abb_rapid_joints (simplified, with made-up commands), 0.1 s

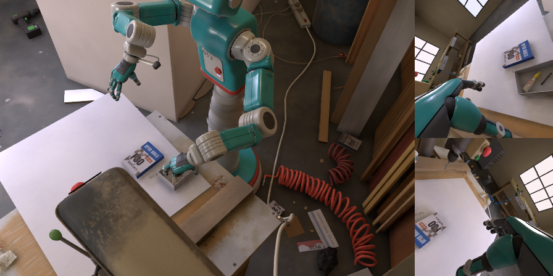R joints 112 19 -73 90 68 -98 66, 415 -15 258, 0 0 -100, 100 0 0, 63, tips 10 -8 81, 14 69 82, 3 70 83, -8 70 80, -19 69 68. L joints 73 44 -29 70 77 -90 -36, 448 233 155, 0 0 -100, -67 74 0, 63, tips 10 8 81, 16 -69 82, 4 -70 83, -6 -26 43, -14 -26 39. Torso joints 234. Camera 772 647 1038, -42 -41 -81, -71 70 1
T_ROB_R: MoveAbsJ [112.4,19.3,-73.2,90.4,67.8,-98.2,66.1], v10, fine, tool0;
T_ROB_R: g_MoveTo 63.4;
T_ROB_R: Set_thumb [9.8,-7.6,81.3];
T_ROB_R: Set_index [13.9,69.4,82.1];
T_ROB_R: Set_middle [2.6,69.8,82.7];
T_ROB_R: Set_ring [-8.3,70.1,80.3];
T_ROB_R: Set_little [-18.6,68.6,67.6];
T_ROB_L: MoveAbsJ [72.6,44.2,-29.2,69.7,77.3,-89.7,-36.0], v10, fine, tool0;
T_ROB_L: g_MoveTo 63.4;
T_ROB_L: Set_thumb [10.0,8.0,81.2];
T_ROB_L: Set_index [15.7,-69.5,82.2];
T_ROB_L: Set_middle [4.4,-69.7,82.9];
T_ROB_L: Set_ring [-6.2,-26.5,43.1];
T_ROB_L: Set_little [-14.2,-25.6,39.0];
Set_torso [233.8];

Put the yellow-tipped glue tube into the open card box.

Stop;
